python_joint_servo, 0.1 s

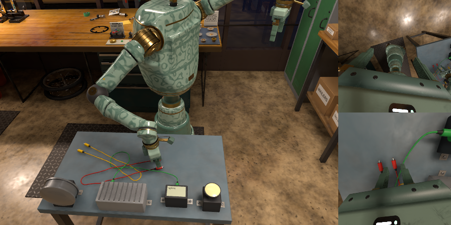R joints -33 54 23 108 89 -90 -19, 266 -500 57, 11 9 -99, 73 -69 2, 32. L joints 126 20 -106 70 161 -120 88, 511 133 477, 0 0 -100, 0 -100 0, 110. Torso joints 435. Base. Camera 723 -1021 937, -45 61 -65, 83 56 -4
right.servo_j([-0.579, 0.950, 0.396, 1.876, 1.553, -1.573, -0.336])
right.gripper.move(0.032)
left.servo_j([2.206, 0.354, -1.850, 1.214, 2.812, -2.100, 1.536])
left.gripper.move(0.110)
torso.move(0.435)
base.move(0.000, 0.000, 0.000)

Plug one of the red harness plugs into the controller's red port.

right.servo_j([-0.557, 0.917, 0.376, 1.863, 1.523, -1.575, -0.353])
right.gripper.move(0.025)
left.servo_j([2.204, 0.355, -1.850, 1.216, 2.810, -2.098, 1.536])
